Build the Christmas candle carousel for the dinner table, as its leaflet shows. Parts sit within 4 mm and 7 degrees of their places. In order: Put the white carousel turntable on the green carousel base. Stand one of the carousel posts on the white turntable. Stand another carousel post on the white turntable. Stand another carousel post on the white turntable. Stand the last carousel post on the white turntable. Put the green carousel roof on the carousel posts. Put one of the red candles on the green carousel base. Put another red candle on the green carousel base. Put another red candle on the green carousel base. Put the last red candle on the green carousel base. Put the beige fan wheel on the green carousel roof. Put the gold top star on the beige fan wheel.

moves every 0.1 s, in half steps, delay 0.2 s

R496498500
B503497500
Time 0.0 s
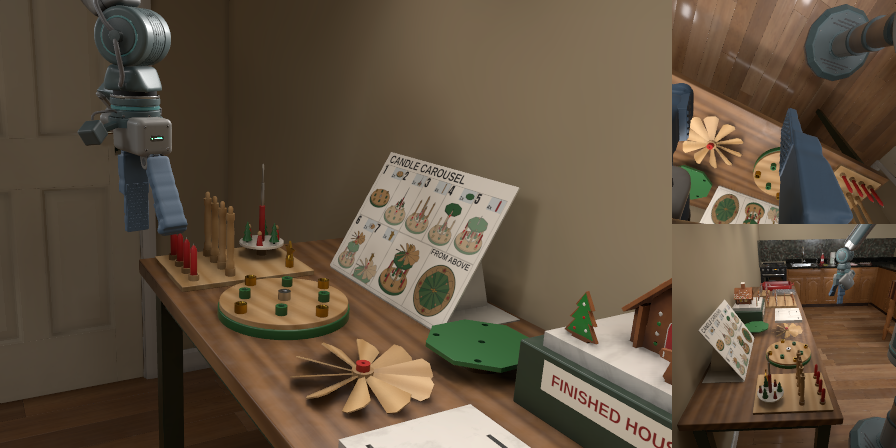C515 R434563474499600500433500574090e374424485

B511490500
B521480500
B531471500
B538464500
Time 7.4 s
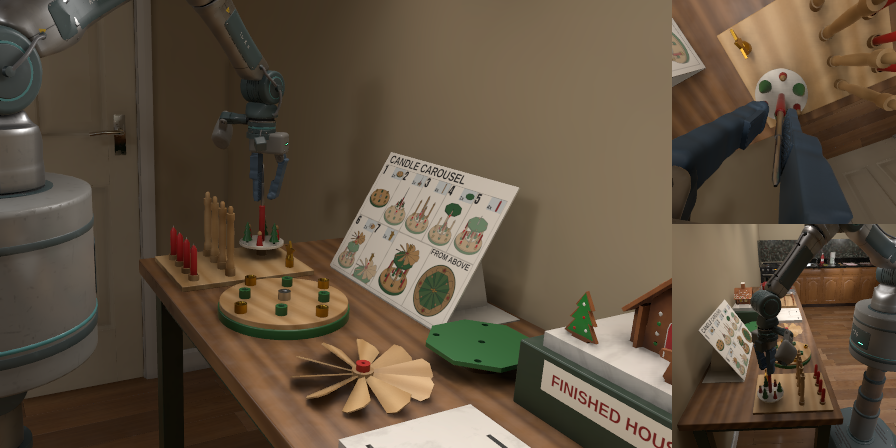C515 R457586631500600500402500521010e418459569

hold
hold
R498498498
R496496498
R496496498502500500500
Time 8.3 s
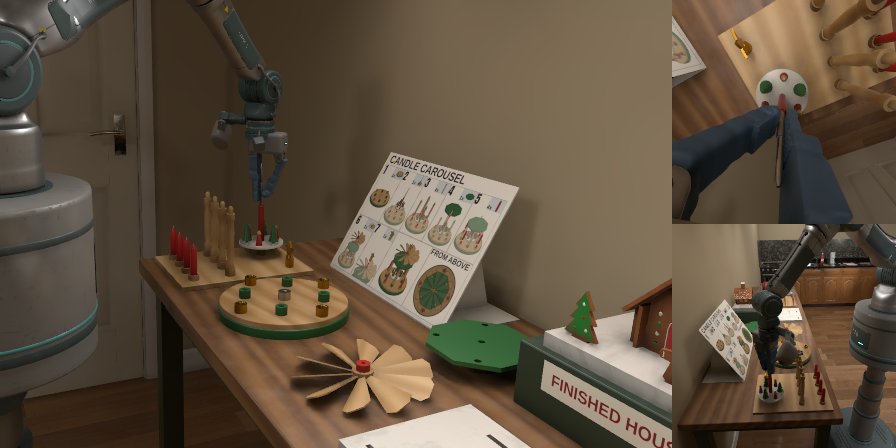C515 R457586631501600500402501521007e418459569

R500438496
R499428490500498502500
R503440478498496500500
R511448453498492498500
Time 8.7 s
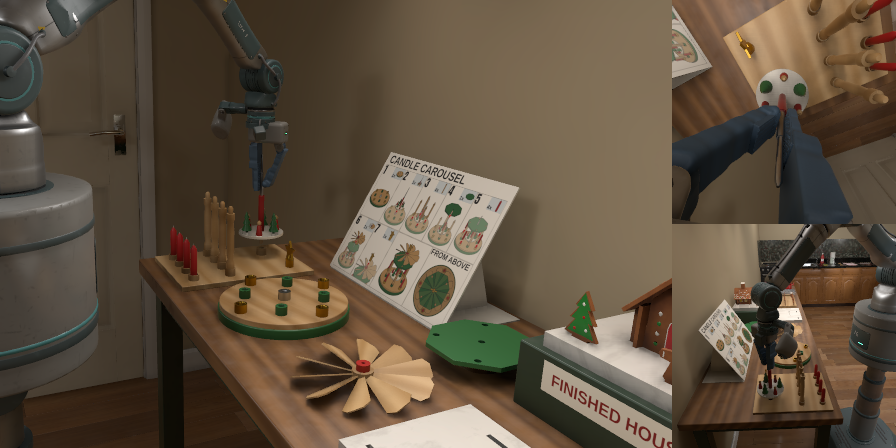C515 R457578631500600500402500521007e417455567

R518454425498490498500
R524464404496488498500
R528476396496488498500
R530488394496488498500
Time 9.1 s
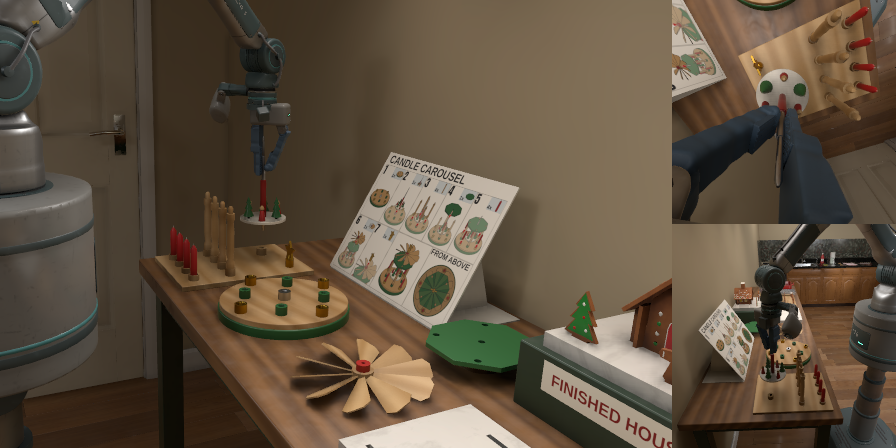C515 R459568619501600499401501515007e416446559

R528494394496488498500
R528496394498490498500
R528498394498490500500
R528500394498492500500
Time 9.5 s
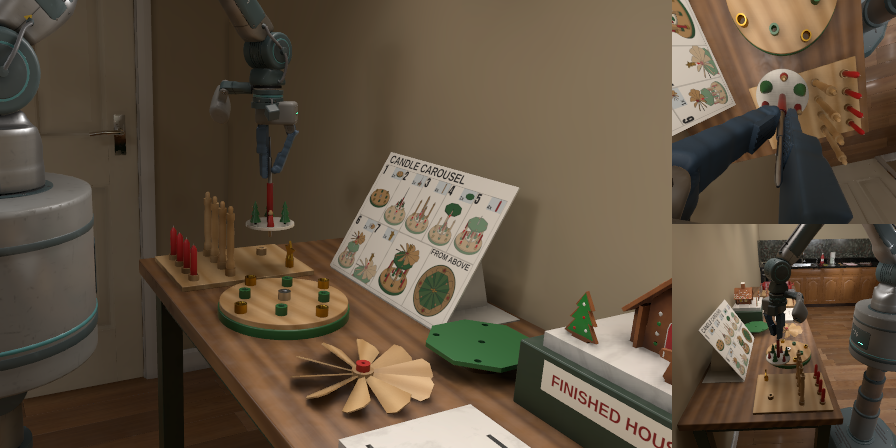C515 R465566597503600497400503506007e417437548

R528502396500492500500
R528502396500492500500
R526500396500492500500
R524500398502494502500
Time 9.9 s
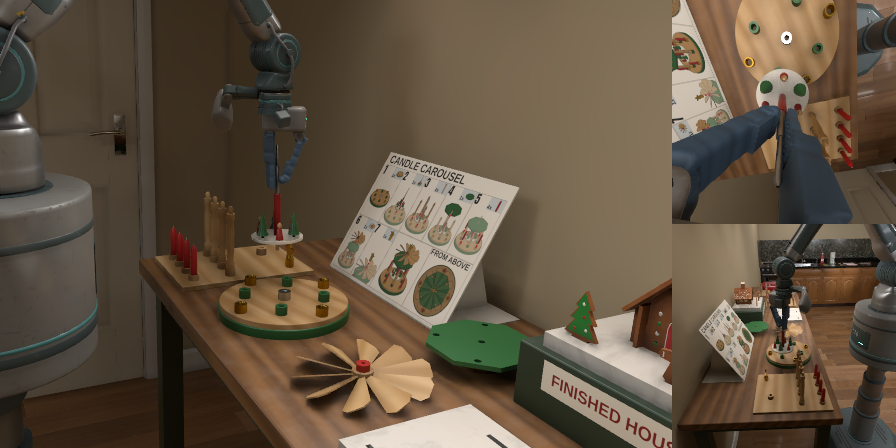C515 R472567575502600498400502499007e420432536

R522500403502494502500
R517502421
R509502445500498500500
R502500474
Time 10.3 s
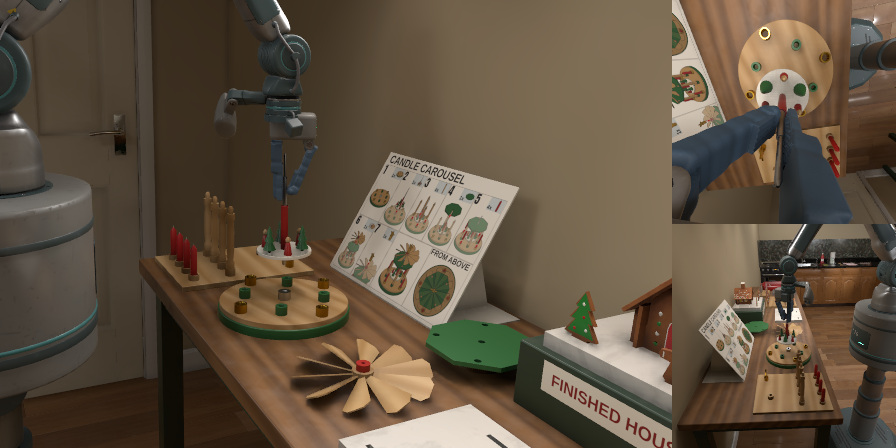C515 R477568554501600500400501494007e424429525

hold
hold
hold
hold
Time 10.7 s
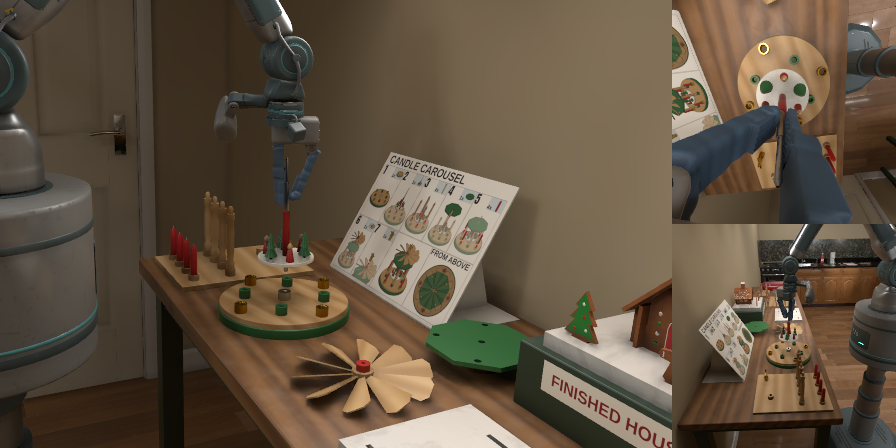C515 R478569549501600500400501493007e425428521

hold
hold
R496498502
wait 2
R498496500
hold
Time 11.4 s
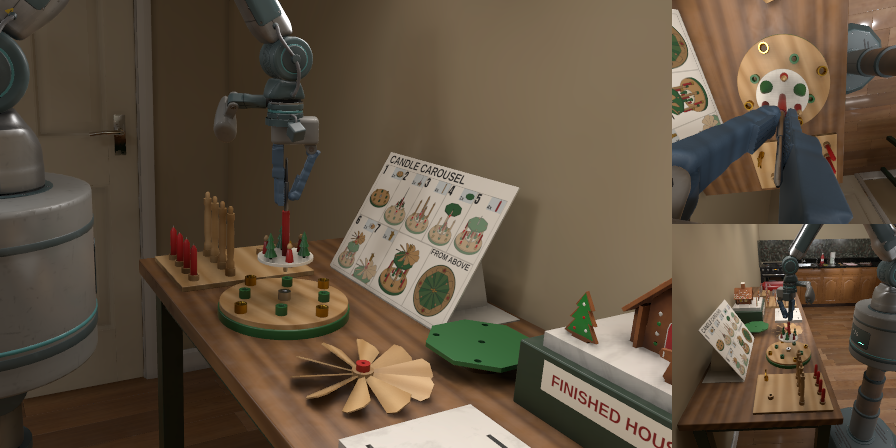C515 R478569549501600500400501494007e425428522

R498506500
R496526498
R496538498500500502500
R496534500
R498524500
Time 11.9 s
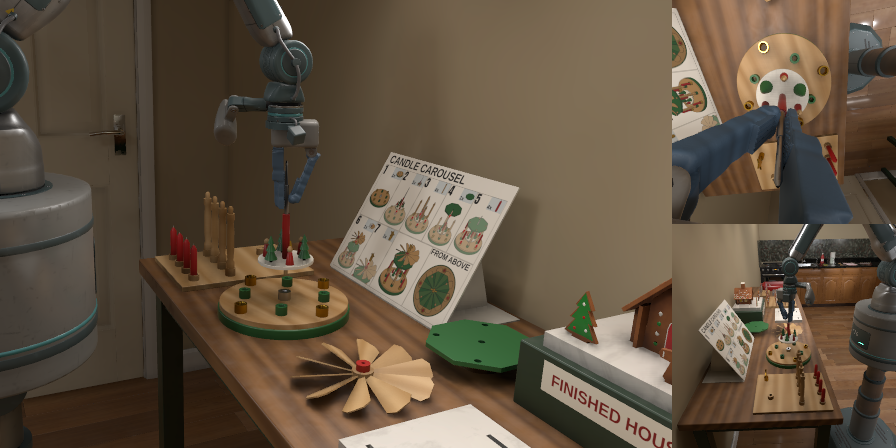C515 R478571549501600500400501494007e426430523

R496520498
R496520498
R496522500
R496516500
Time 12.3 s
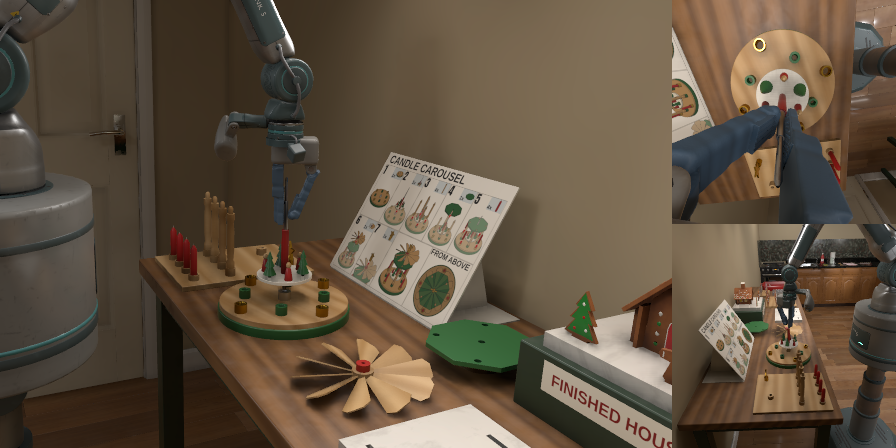C515 R478578549500600501400500493007e431433525

R498506500
hold
hold
R496498500500500500519
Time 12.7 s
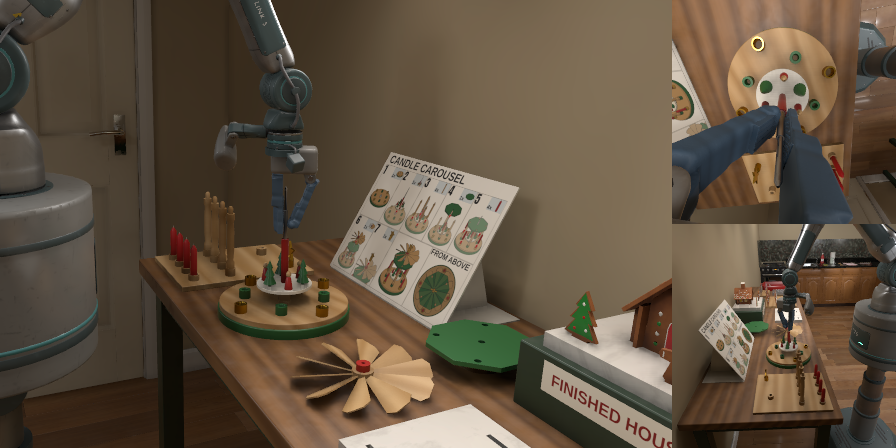C515 R478582549500600500400501493007e433436526

hold
hold
hold
hold
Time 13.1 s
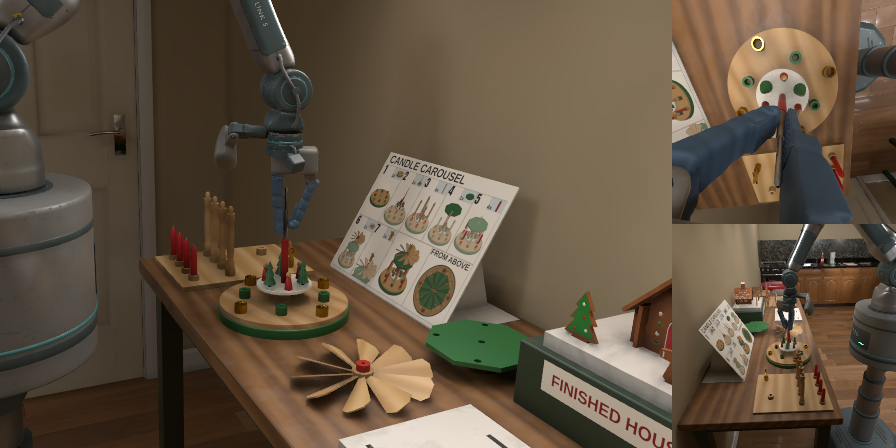C515 R478582549501600500400501494007e433436526

hold
R496494498
R492478498
R490458499
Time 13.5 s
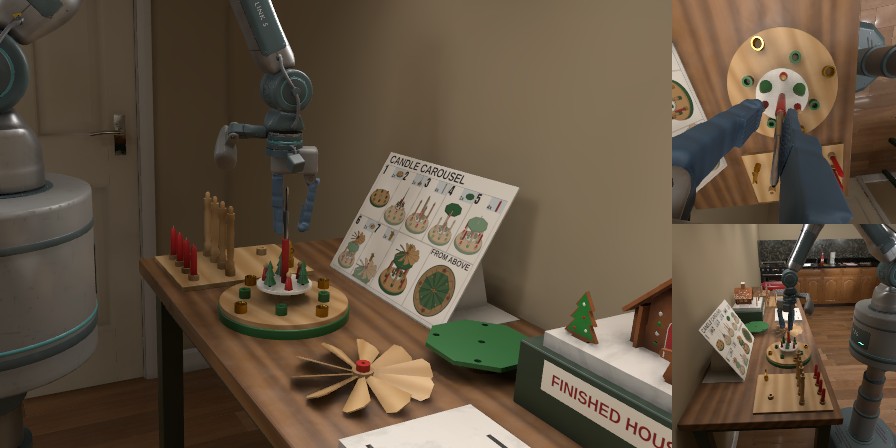C515 R477582549500600500400500493026e433436526

R492428498
R494410498
R496412500
R496430502500500500507
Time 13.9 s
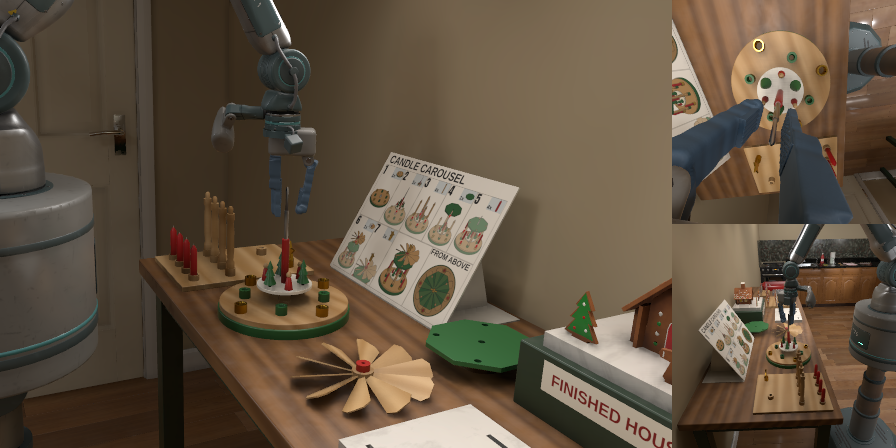C515 R476571549500600501400501493026e427430523

R493458512500498500500
R482486527500494500500
R463508550498490500500
R446520569498486500500
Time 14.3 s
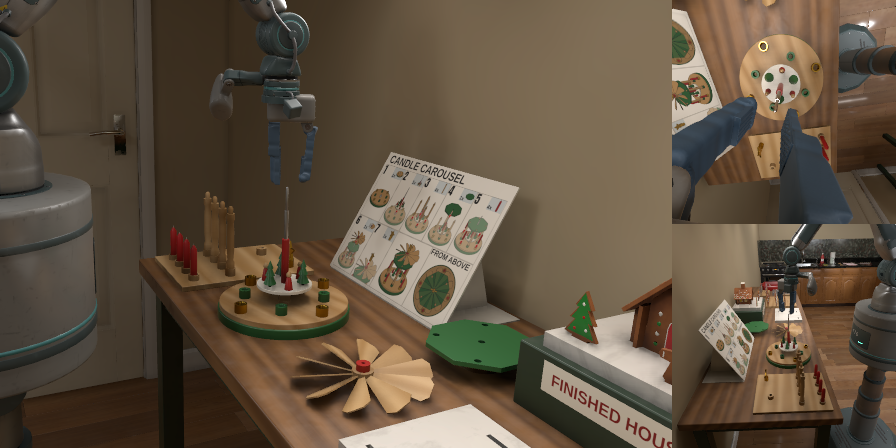C515 R475559551501600501400501492033e418424519

R435528580500484500500
R429530580500484500500
R424532577500484500500
R422534573502486502500
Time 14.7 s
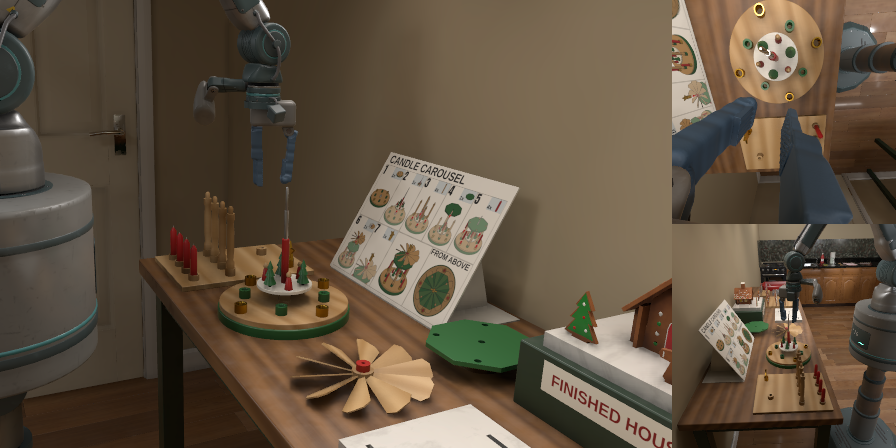C515 R464564566501600499402501482033e416425527

R424538573502488502500
R432540570502490502500
R447536559502492502500
R464528542
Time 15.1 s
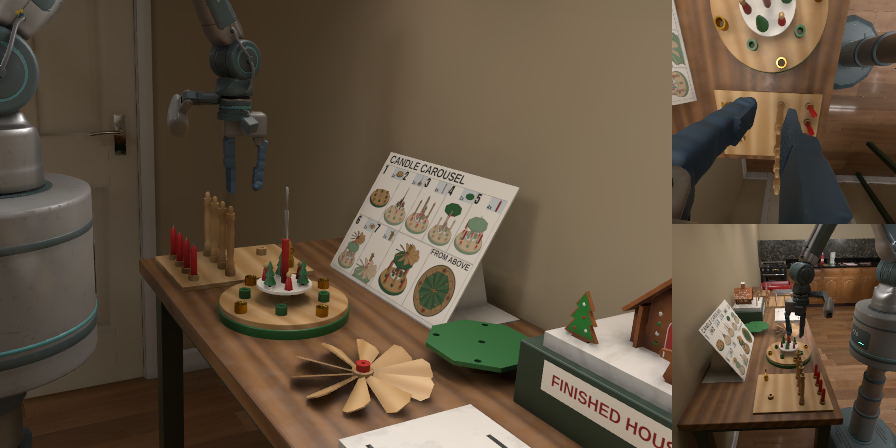C515 R448572582501600499404500472033e412429539

R483514519502498502500
R494504504
hold
hold
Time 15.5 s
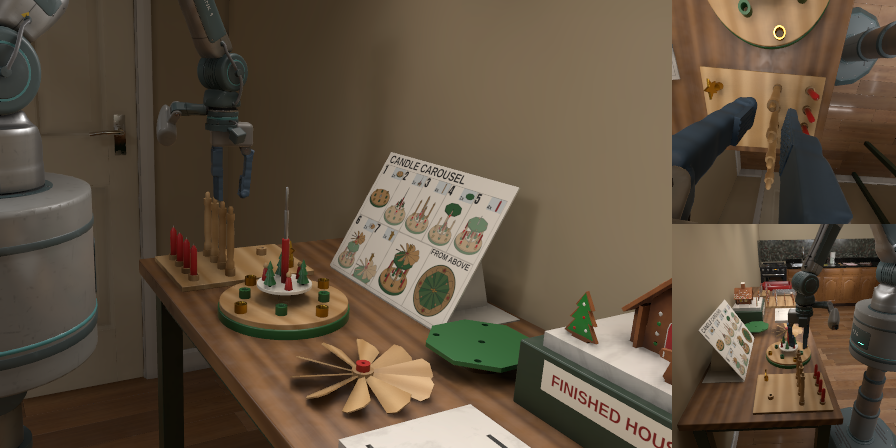C515 R442577590500600499405500469033e411433547

hold
hold
R500498496
R502498496
R502496496
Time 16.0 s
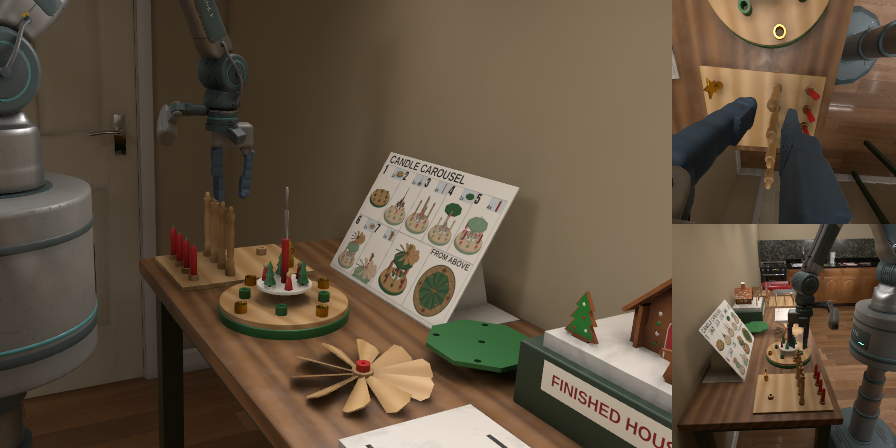C515 R442577590500600500405499469033e411433547

hold
hold
hold
R500530498
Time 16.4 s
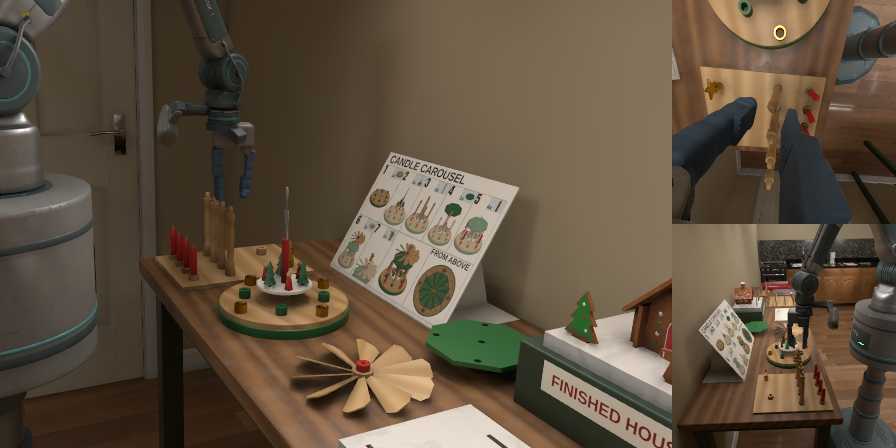C515 R443577590499600500405499469033e411433547

R502560500
R506564500
R508542502
R504518500
